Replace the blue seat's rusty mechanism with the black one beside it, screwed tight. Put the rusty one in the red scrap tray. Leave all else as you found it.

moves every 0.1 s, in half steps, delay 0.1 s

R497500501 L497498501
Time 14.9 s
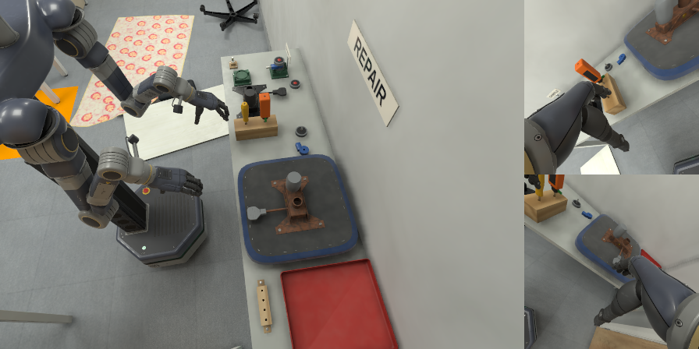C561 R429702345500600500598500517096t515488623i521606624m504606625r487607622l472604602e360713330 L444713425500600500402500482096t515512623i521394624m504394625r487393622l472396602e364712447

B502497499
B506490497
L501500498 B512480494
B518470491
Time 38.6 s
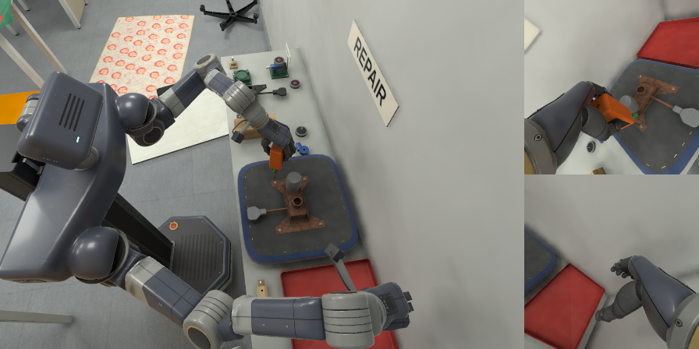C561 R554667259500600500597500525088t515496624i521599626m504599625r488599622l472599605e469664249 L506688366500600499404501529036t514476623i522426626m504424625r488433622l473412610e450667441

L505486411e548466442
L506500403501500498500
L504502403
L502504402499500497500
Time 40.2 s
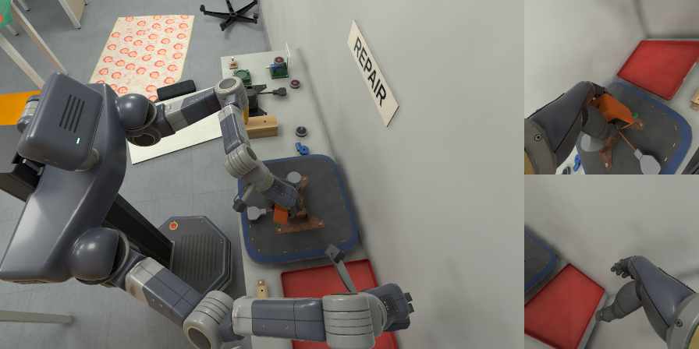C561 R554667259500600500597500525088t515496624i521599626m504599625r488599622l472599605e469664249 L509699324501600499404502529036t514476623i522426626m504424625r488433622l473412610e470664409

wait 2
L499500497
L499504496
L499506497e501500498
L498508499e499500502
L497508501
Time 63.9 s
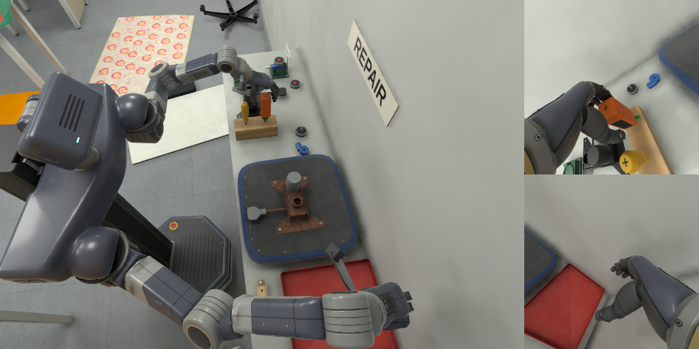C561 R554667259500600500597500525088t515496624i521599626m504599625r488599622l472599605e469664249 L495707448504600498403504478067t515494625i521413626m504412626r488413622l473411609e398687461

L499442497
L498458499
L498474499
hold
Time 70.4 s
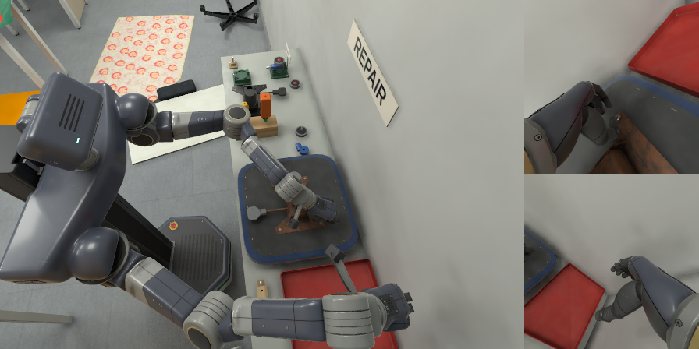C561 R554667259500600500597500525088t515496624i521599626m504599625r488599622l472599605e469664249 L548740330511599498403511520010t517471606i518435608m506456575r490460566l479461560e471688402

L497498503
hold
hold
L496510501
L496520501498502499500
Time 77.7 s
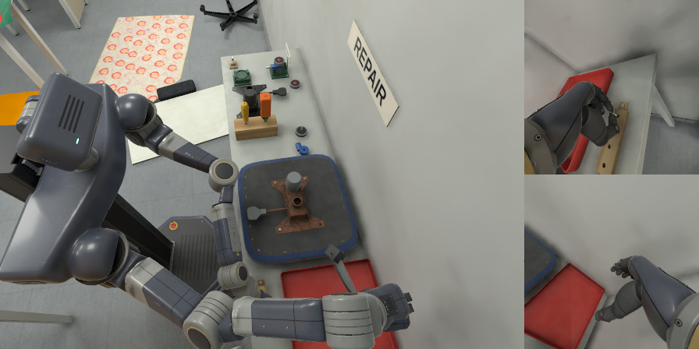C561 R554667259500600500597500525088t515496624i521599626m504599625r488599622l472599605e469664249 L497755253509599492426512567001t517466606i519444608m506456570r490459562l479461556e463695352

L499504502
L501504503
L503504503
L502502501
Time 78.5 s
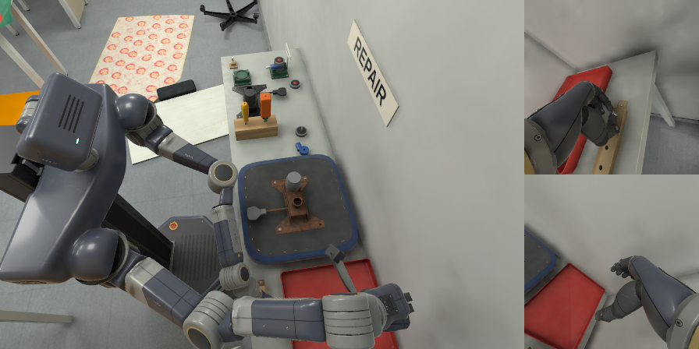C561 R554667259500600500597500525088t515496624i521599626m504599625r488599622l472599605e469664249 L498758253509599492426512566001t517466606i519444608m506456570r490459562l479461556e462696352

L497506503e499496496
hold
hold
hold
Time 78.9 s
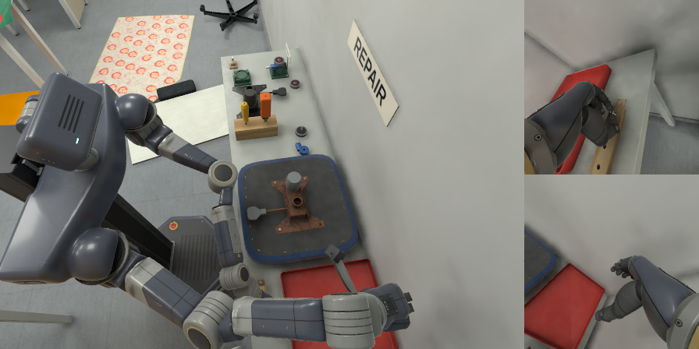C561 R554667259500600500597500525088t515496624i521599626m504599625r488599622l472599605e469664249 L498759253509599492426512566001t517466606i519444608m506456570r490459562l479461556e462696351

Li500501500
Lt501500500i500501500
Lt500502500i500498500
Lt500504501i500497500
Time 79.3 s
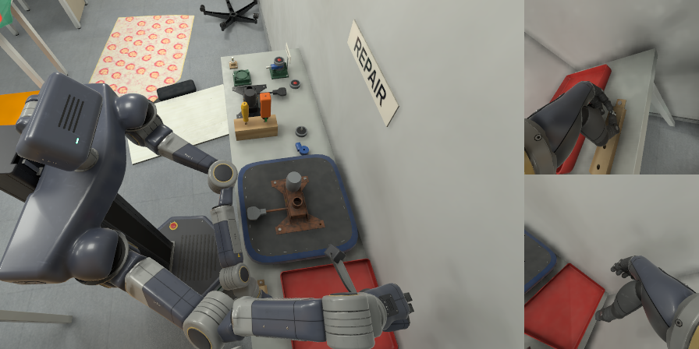C561 R554667259500600500597500525088t515496624i521599626m504599625r488599622l472599605e469664249 L498759253509599492426512566001t518466606i518444608m506456570r490459562l479461556e462696351

Lt500505500i500496499
Lt500505500i499493500m500500501r500500501l500500501
Lt500502500m500500502r500500502l500500502
hold
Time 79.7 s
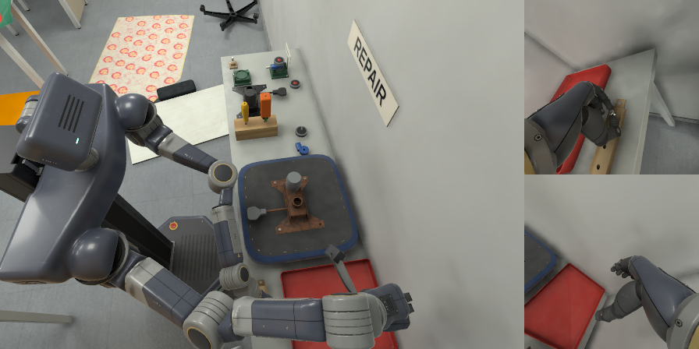C561 R554667259500600500597500525088t515496624i521599626m504599625r488599622l472599605e469664249 L498759253509599492426512566010t517472606i518438608m506456570r490459562l479461556e462696351

L497490501m500500503r500500502l500500502
L497478501m500500503r500500502l500500502
L499466504m500500502
L499462504m500500501r500501501
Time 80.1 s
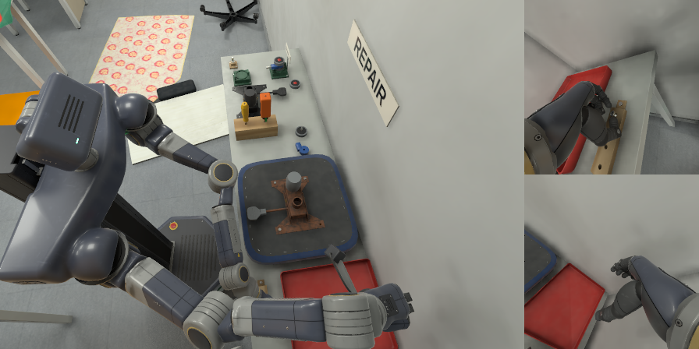C561 R554667259500600500597500525088t515496624i521599626m504599625r488599622l472599605e469664249 L498756253509599492426512566011t518471607i518435608m506456573r490459565l479461559e463694352

L501458511502496501500r500501501
L503450524501492503500
L504448545501488503500
L509454572501484503500e529476560
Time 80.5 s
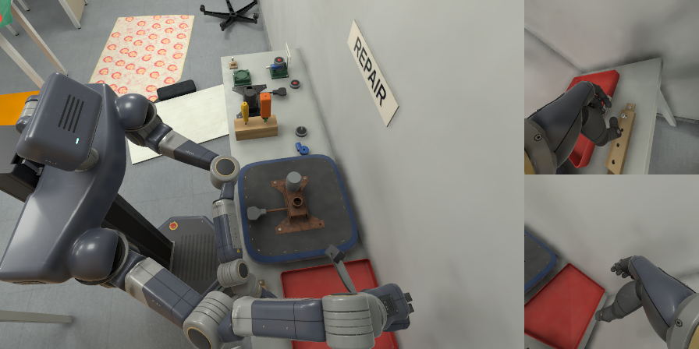C561 R554667259500600500597500525088t515496624i521599626m504599625r488599622l472599605e469664249 L499746256508599493423511563011t518471607i518435608m506456574r490460566l479461559e466690357

L514464588501482503500e530480572
L515478597501482503500e525490575
L515486599501482503500e519496579
L515490599503482503500e514496576
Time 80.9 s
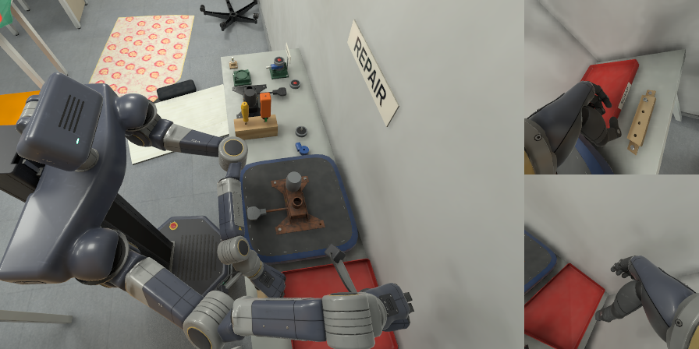C561 R554667259500600500597500525088t515496624i521599626m504599625r488599622l472599605e469664249 L502739276508600494415510552011t518471607i518435608m506456574r490460566l479461559e472687374

L515490599503482503500e509496572
L515488599501482503500e504498575
L517490600501482503500e499500575
L517490600503482503500e495498574
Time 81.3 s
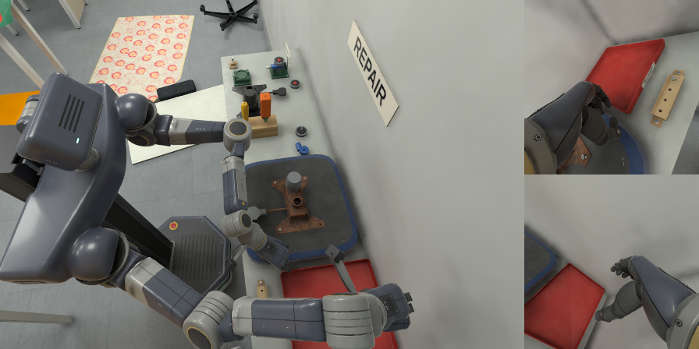C561 R554667259500600500597500525088t515496624i521599626m504599625r488599622l472599605e469664249 L506737297507600496409508540011t518471607i518435608m506456574r490460566l479461559e473686392

L515492597503482503500e492496573
L515498593501482503500e488498563
L511506577501484503500e488502553
L506514554501486503500e490508531
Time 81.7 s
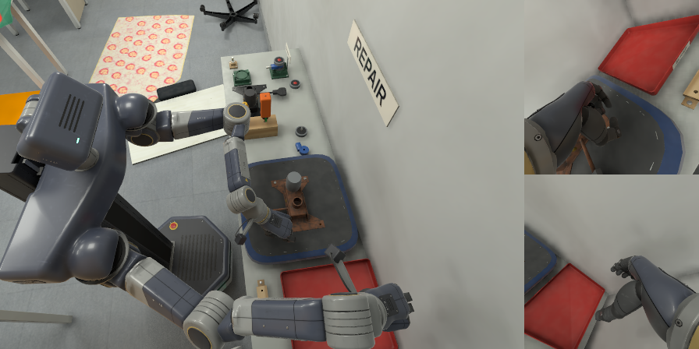C561 R554667259500600500597500525088t515496624i521599626m504599625r488599622l472599605e469664249 L510736318505600498404506527011t518471607i518435608m506456574r490460566l479461559e471686406

L504518533501490503500e495506517
L501514515501494503500e498504506
L500510506e499510497
L497506501e499510496
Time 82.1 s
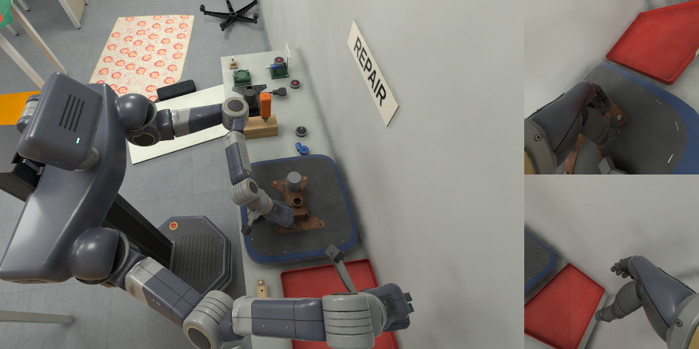C561 R554667259500600500597500525088t515496624i521599626m504599625r488599622l472599605e469664249 L511739324503600499402503521011t518471607i518435608m506456574r490460566l479461559e470688409

L497504501e500502500
hold
hold
hold
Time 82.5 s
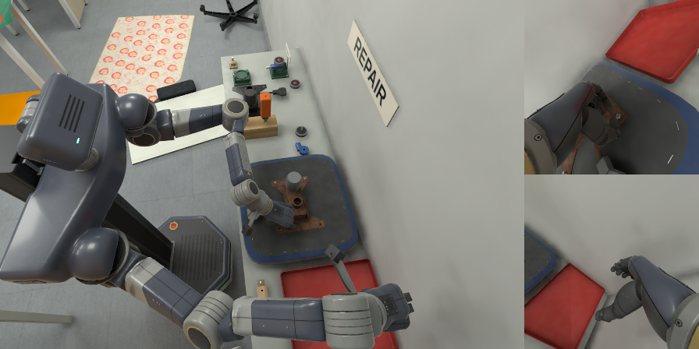C561 R554667259500600500597500525088t515496624i521599626m504599625r488599622l472599605e469664249 L511740324503600500402503521011t518471607i518435608m506456574r490460566l479461559e470688409

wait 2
L497508501
L496518501
L496522501
L497518501499498497500
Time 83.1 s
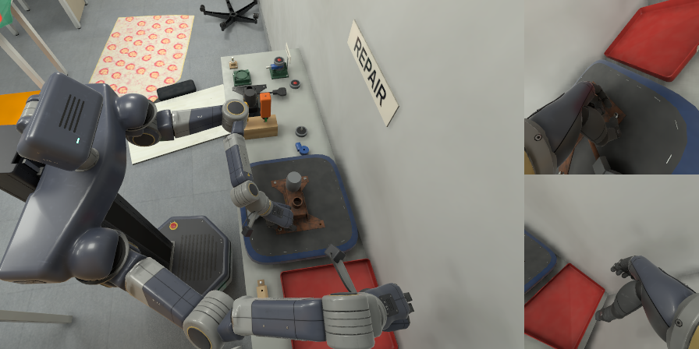C561 R554667259500600500597500525088t515496624i521599626m504599625r488599622l472599605e469664249 L510744324503600500402503521011t518471607i518435608m506456574r490460566l479461559e469690409

L497514501
L497512501500500500500
hold
L497502501
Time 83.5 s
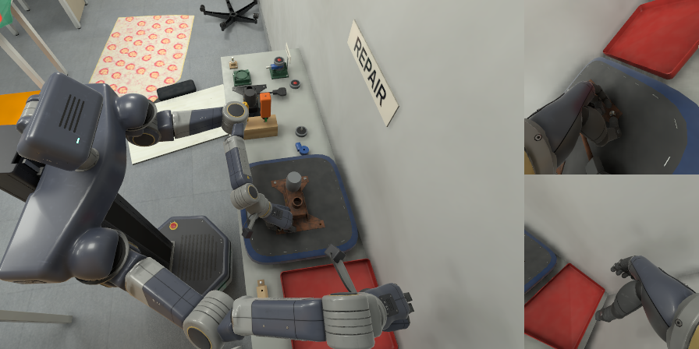C561 R554667259500600500597500525088t515496624i521599626m504599625r488599622l472599605e469664249 L510746324504600499402504520011t518471607i518435608m506456574r490460566l479461559e469692408

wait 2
Lt500496500i500504500
Lt500495500i501505500
Li501505500
Li501505500
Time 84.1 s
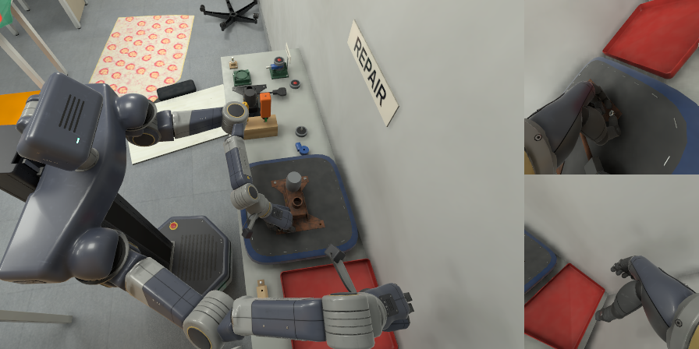C561 R554667259500600500597500525088t515496624i521599626m504599625r488599622l472599605e469664249 L510747324504600499402504520005t518467607i518439608m506456574r490460566l479461559e469692408

Lt500498500i500505500
Lt500503500i500505500
Li500505500
Lt500500499i500501499
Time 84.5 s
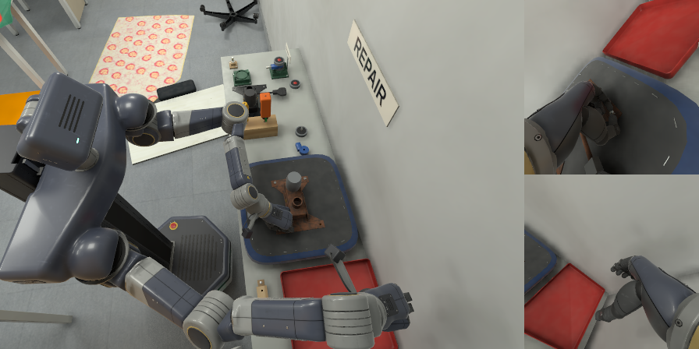C561 R554667259500600500597500525088t515496624i521599626m504599625r488599622l472599605e469664249 L510746324504600499402504520003t517469607i519444608m506456574r490460566l479461559e469692408

Lt500497499i500501499m500500498r500499498l500500499
Li500501499m500500497r500500497l500500498
Ll500500497
Li500502499m500500498r500500498
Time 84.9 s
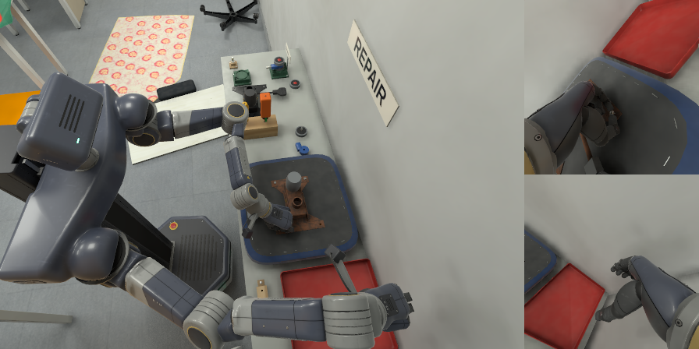C561 R554667259500600500597500525088t515496624i521599626m504599625r488599622l472599605e469664249 L510747324504600499402504520001t517466606i519444608m506456571r490460563l478461558e469692408

Lm500500498r500499498
L497498501
L497490501
L497482501
L498478499
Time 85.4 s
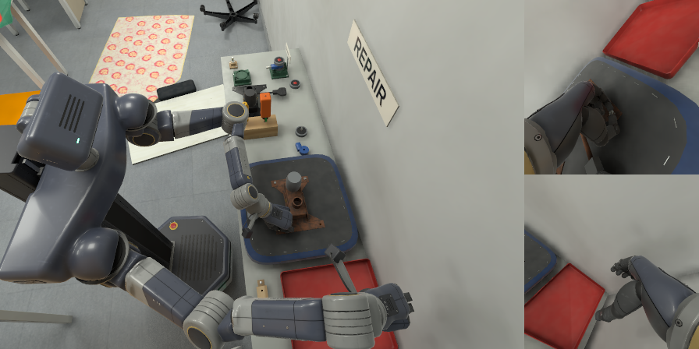C561 R554667259500600500597500525088t515496624i521599626m504599625r488599622l472599605e469664249 L510745324504600499402504520001t517466606i519444608m507456569r490459562l478461556e469691409

L497476497500502500500
L493472481500508500500e507478490
L490472459500514500500
L484480432500518500500
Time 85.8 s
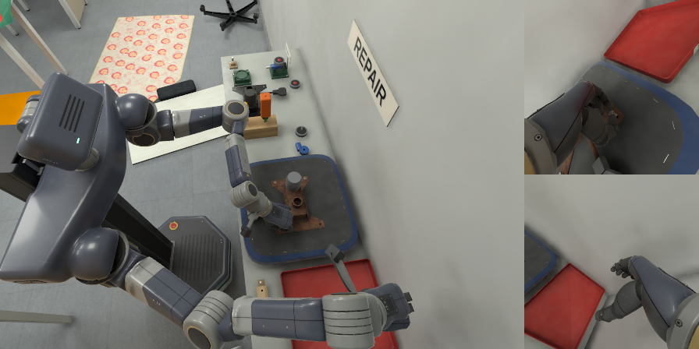C561 R554667259500600500597500525088t515496624i521599626m504599625r488599622l472599605e469664249 L510740321504600499403504524001t517466606i519444608m507456569r490459562l478461556e471687406

L478490409500522500500
L478498399500522500500e512494422
L476504396500520500500e507496418
L476504398499520497500e501502416
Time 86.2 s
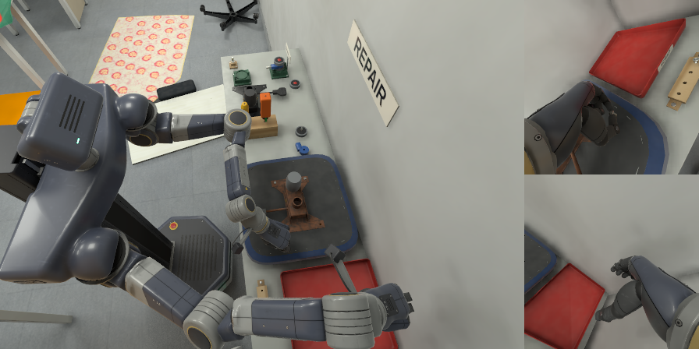C561 R554667259500600500597500525088t515496624i521599626m504599625r488599622l472599605e469664249 L506738301503600499408503539001t517466606i519444608m507456569r490459562l478461556e473686388

L476504398499522497500e496502421
L478504399498522499500e491502417
L477508400498522499500e485504415
L478522405498522499500e479512422
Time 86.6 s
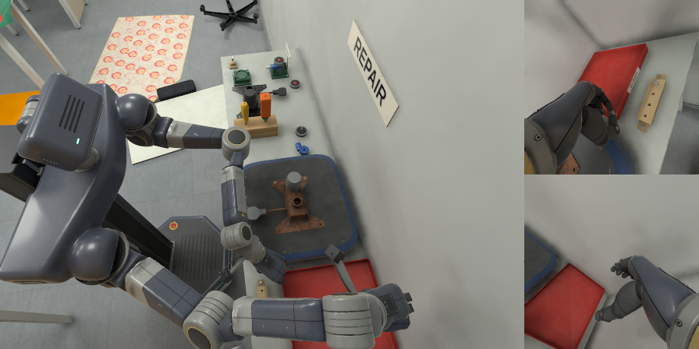C561 R554667259500600500597500525088t515496624i521599626m504599625r488599622l472599605e469664249 L501740277503600499416503554001t517466606i519444608m507456569r490459562l478461556e471687369

L480536416498520499500e474520429
L486544443498516499500
L492544472499510497500
L496534492499506497500
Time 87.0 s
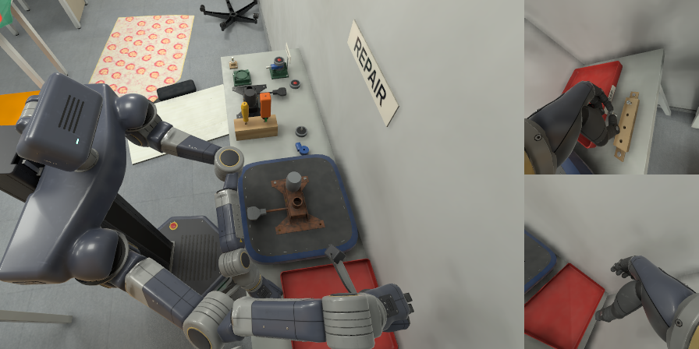C561 R554667259500600500597500525088t515496624i521599626m504599625r488599622l472599605e469664249 L497748261503600498424503565001t517466606i519444608m507456569r490459562l478461556e466691358

L498522499
L499512502
L497506501
hold
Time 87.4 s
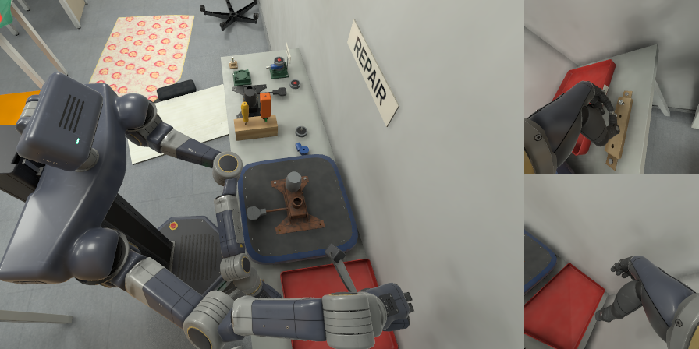C561 R554667259500600500597500525088t515496624i521599626m504599625r488599622l472599605e469664249 L497753260503600498426504567001t517466606i519444608m507456569r490459562l478461556e466693357

hold
hold
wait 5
L497502501499500502500
L496506501
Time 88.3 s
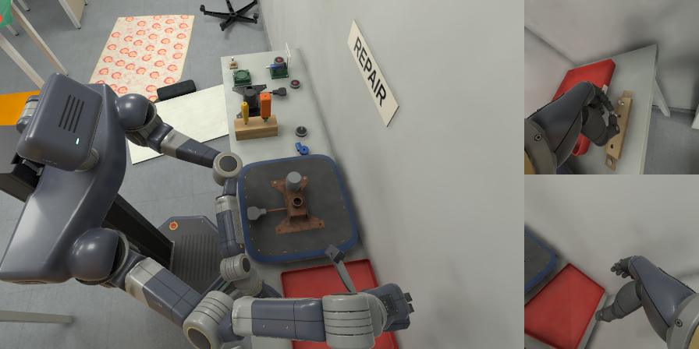C561 R554667259500600500597500525088t515496624i521599626m504599625r488599622l472599605e469664249 L497753260503600498426504567001t517466606i519444608m507456569r490459562l478461556e466694357

L494508500
L495508503
L497508503
L501506503
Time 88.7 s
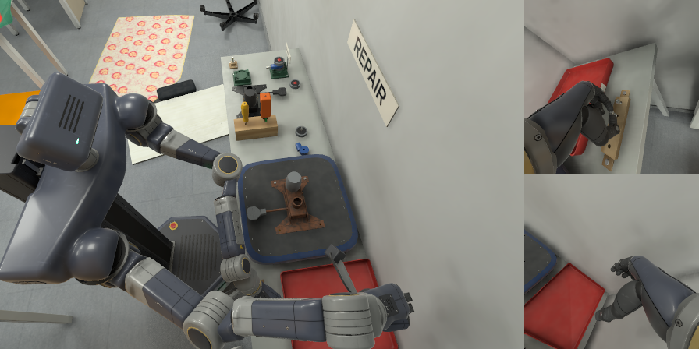C561 R554667259500600500597500525088t515496624i521599626m504599625r488599622l472599605e469664249 L496755260502600497426504567001t517466606i519444608m507456569r490459562l478461556e465695357

L501504503
L501504503
L501504503
L499502502
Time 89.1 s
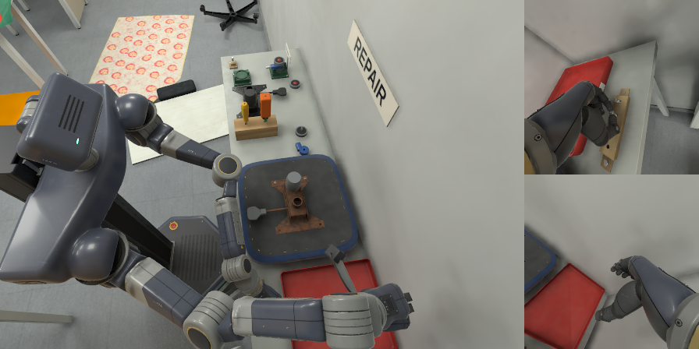C561 R554667259500600500597500525088t515496624i521599626m504599625r488599622l472599605e469664249 L497757260502600497425504567001t517466606i519444608m507456569r490459562l478461556e465695357

L497502501
L497504501
L497506501
L497506501
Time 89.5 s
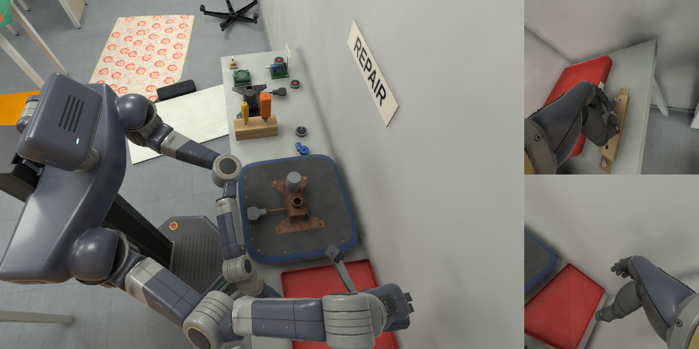C561 R554667259500600500597500525088t515496624i521599626m504599625r488599622l472599605e469664249 L497758260502600497426504567001t517466606i519444608m507456569r490459562l478461556e465696357

hold
hold
hold
Li500501500
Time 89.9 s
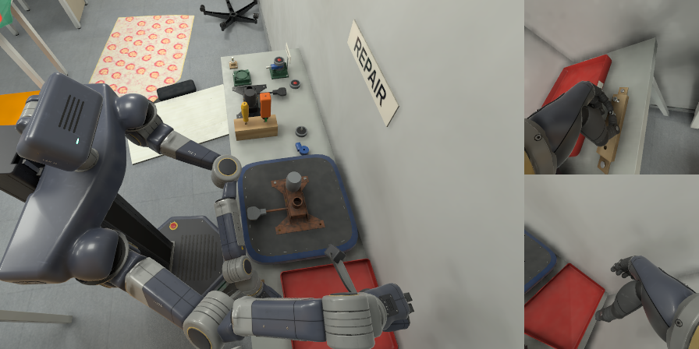C561 R554667259500600500597500525088t515496624i521599626m504599625r488599622l472599605e469664249 L497759260503600497426504567001t517466606i519444608m507456569r490459562l478461556e464696357

Li500501500
Lt500502500i500498500
Lt500504501i500497499
Lt500505500i500496499
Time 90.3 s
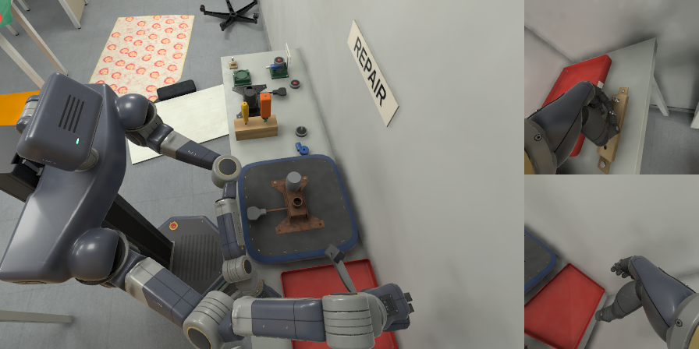C561 R554667259500600500597500525088t515496624i521599626m504599625r488599622l472599605e469664249 L497759260502600497426504567003t517467606i518443608m507456569r490459562l478461556e464696357

Lt500505500i499492500m500500501r500500501l500500501
Lt500502500m500500502r500500502l500500502
Lm500500504
L499490502t500499500r500500502
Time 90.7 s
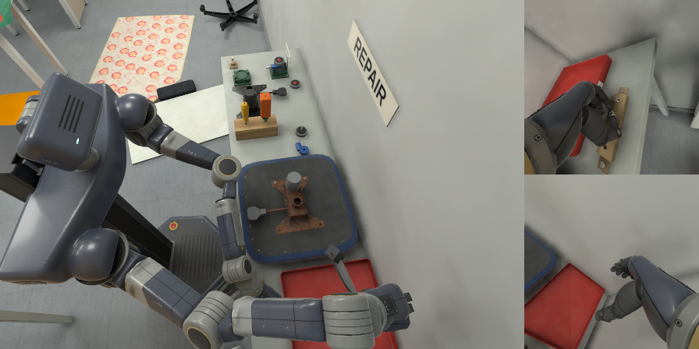C561 R554667259500600500597500525088t515496624i521599626m504599625r488599622l472599605e469664249 L497759260502600497426504567011t517472606i518435608m507456571r490459563l478461558e464696357

L499474502m500500503r500500502l501500501e505484497
L496466505500498500500
L495468509500494500500l501500501
L491468520500488500500r500501501
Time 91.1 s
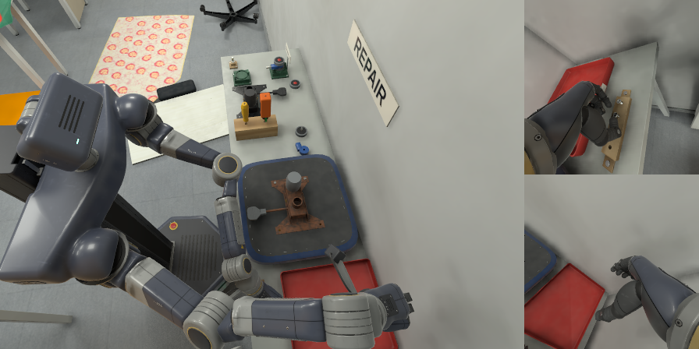C561 R554667259500600500597500525088t515496624i521599626m504599625r488599622l472599605e469664249 L497754260502600498425503566011t517471606i518435608m507456574r490459565l479461559e466693358

L484462539500480500500
L474458561502474501500e520476538
L468456580502470501500
L465456592500468500500
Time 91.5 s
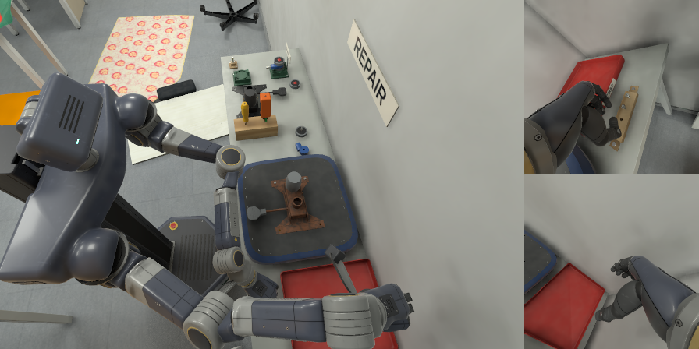C561 R554667259500600500597500525088t515496624i521599626m504599625r488599622l472599605e469664249 L493745270503600498415503552011t517471606i518435608m507456574r490460566l479461559e470689367

L462458595500470500500
L462462595502470501500e512484554
L465464596502472501500e510478554
L469464597502472501500
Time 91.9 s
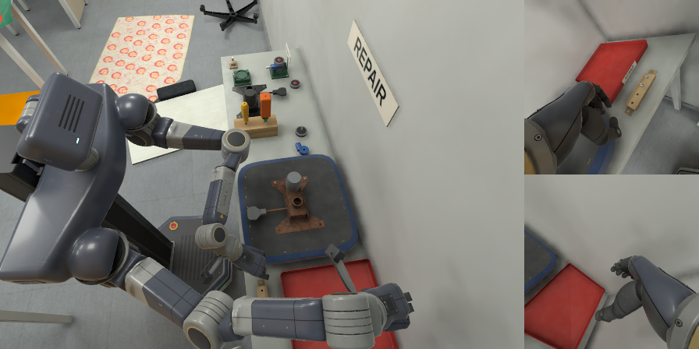C561 R554667259500600500597500525088t515496624i521599626m504599625r488599622l472599605e469664249 L485736291504600498405504531011t517471606i518435608m507456574r490460566l479461559e473686380

L477464600503472503500
L484462602503470503500e501488557
L493462603502468501500e499486563
L503462602502470501500e495480563
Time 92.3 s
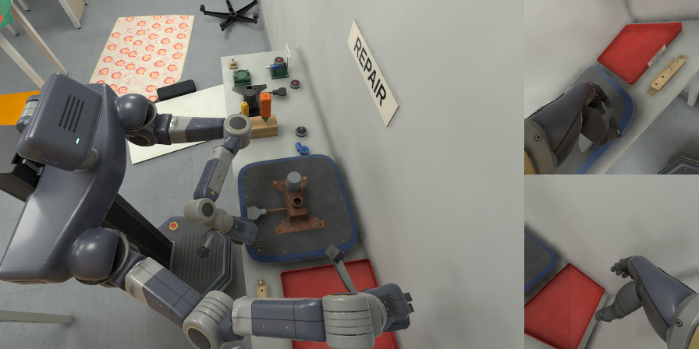C561 R554667259500600500597500525088t515496624i521599626m504599625r488599622l472599605e469664249 L481728313504600499401504510011t517471606i518435608m507456574r490460566l479461559e473683393

L514462601501470503500e492452573
L524462598501470503500e485422579
L531462596502470501500e476410576
L537464594502470501500e470436574
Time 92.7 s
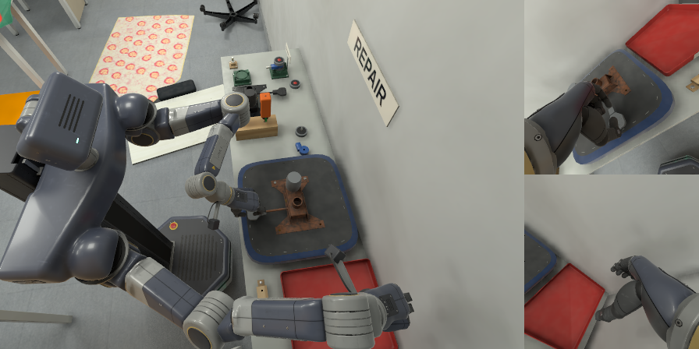C561 R554668259500600500597500525088t515496624i521599626m504599625r488599622l472599605e469664249 L485720335503600500401503487011t517471606i518435608m507456574r490460566l479461559e470669410

L544466592502472501500e468470574
L551476592500472500500e467488565
L553490592500470500500e469500559
L548516587502468501500e476510543
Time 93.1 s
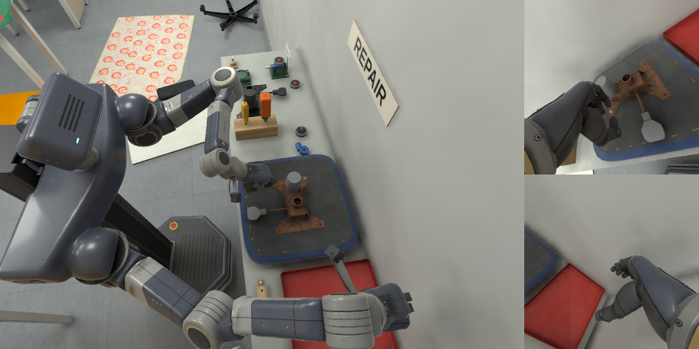C561 R554667259500600500597500525088t515496624i521599626m504599625r488599622l472599605e469664249 L496714355503600501406503465011t517471606i518435608m507456574r490460566l479461559e462665425

L543546577502468501500
L532566558501472498500
L521580538501478498500
L510578522500486500500e502538501
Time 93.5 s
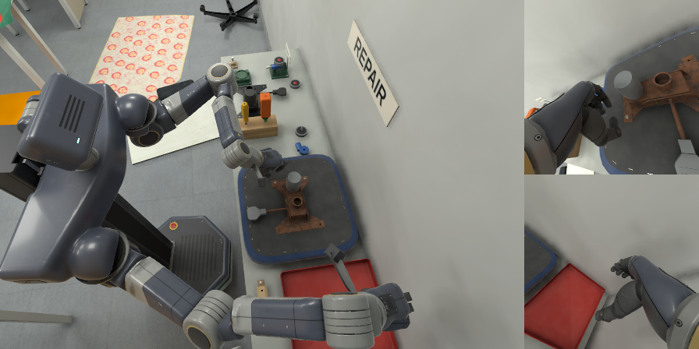C561 R554667259500600500597500525088t515496624i521599626m504599625r488599622l472599605e469664249 L505725370502600502417503445011t517471606i518435608m507456574r490460566l479461559e460672430

Re503498505 L503562509501494498500e503526497
L499542504501498498500
L497526501
L497518501
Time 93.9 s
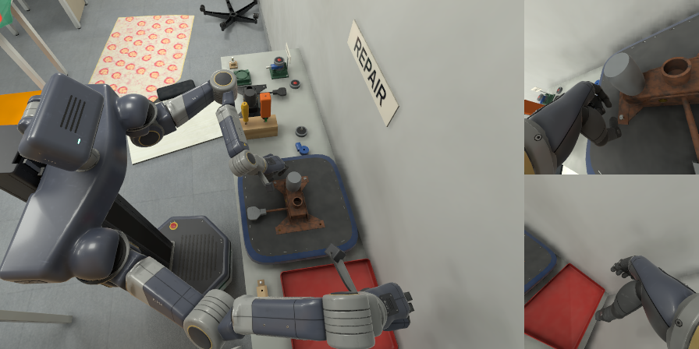C561 R554667259500600500597500525088t515496624i521599626m504599625r488599622l472599605e469664249 L506738373502600502419503441011t517471606i518435608m507456574r490460566l479461559e460677430

L498510499
L498506499
hold
hold
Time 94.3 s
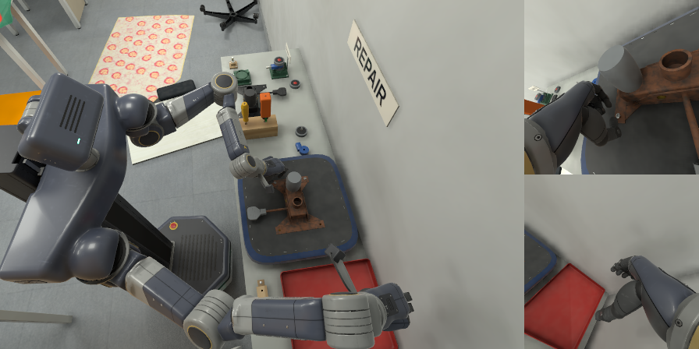C561 R554667259500600500597500525088t515496624i521599626m504599625r488599622l472599605e469664249 L506740372502600502419503441011t517471606i518435608m507456574r490460566l479461559e460678430

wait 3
L498508499
L498518499
L498520499
L500516500
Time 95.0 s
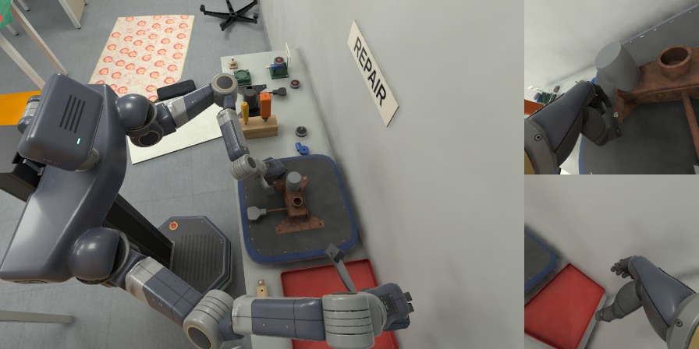C561 R554667259500600500597500525088t515496624i521599626m504599625r488599622l472599605e469664249 L506743372502600502419503441011t517471606i518435608m507456574r490460566l479461559e461680429

L497516501
L497514501
Le500500500
hold
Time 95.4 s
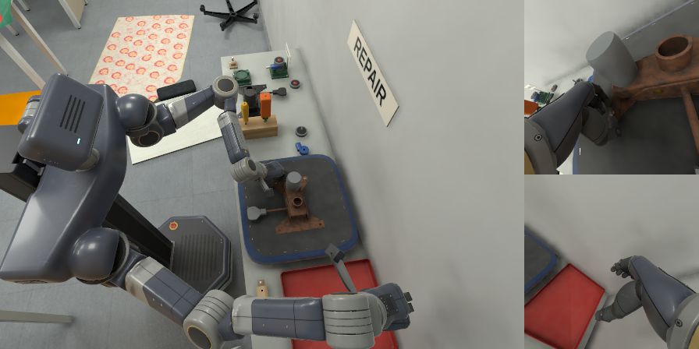C561 R554667259500600500597500525088t515496624i521599626m504599625r488599622l472599605e469664249 L506746372502600502419503441011t517471606i518435608m507456574r490460566l479461559e461682429

hold
hold
hold
hold
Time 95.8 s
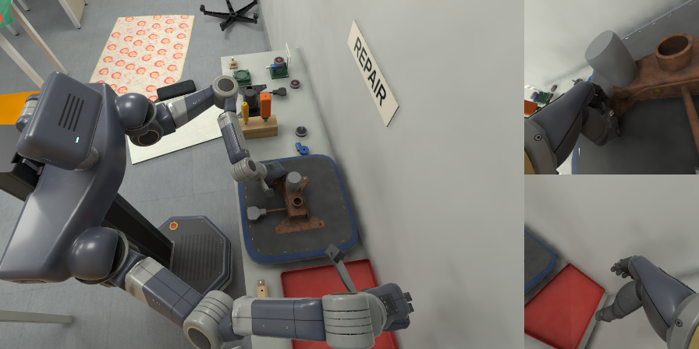C561 R554667259500600500597500525088t515496624i521599626m504599625r488599622l472599605e469664249 L506746372502600502419503441011t517471606i518435608m507456574r490460566l479461559e461681429

Lt500495500i500505500
hold
Li501505500
Lt500498500i501506500
Lt500502500i501506500
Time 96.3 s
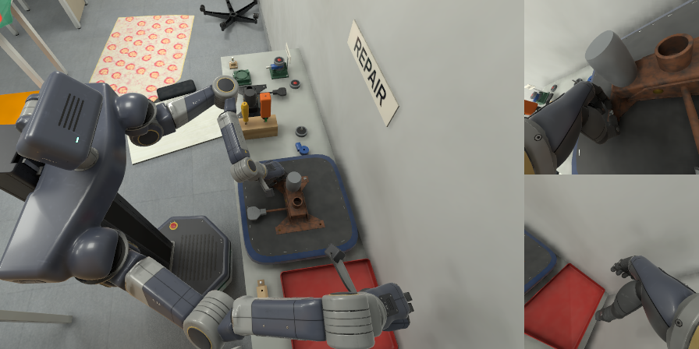C561 R554667259500600500597500525088t515496624i521599626m504599625r488599622l472599605e469664249 L506746372502600502419503441004t517467607i518440608m507456574r490460566l479461559e461681429

Lt500504500i500506500
Li500506500
Lt500499500i500501499
Lt500497499i500501498m500500498r500500498l500500499
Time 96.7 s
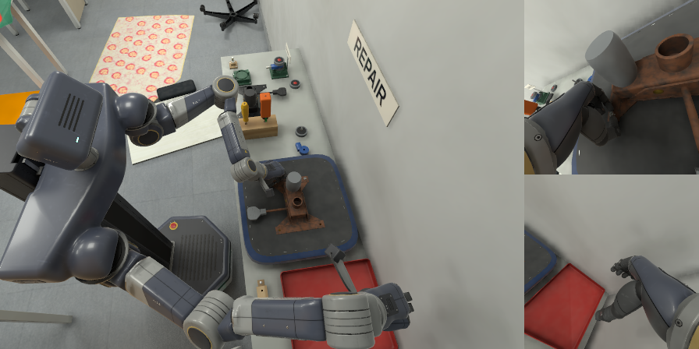C561 R554667259500600500597500525088t515496624i521599626m504599625r488599622l472599605e469664249 L506746372503600502419503441004t517470607i519446609m507456574r490460566l479461559e461681429

Lt500496499i500501498m500500497l500500498
Lr500500497l500500497
Lm500500497
Lr499499498
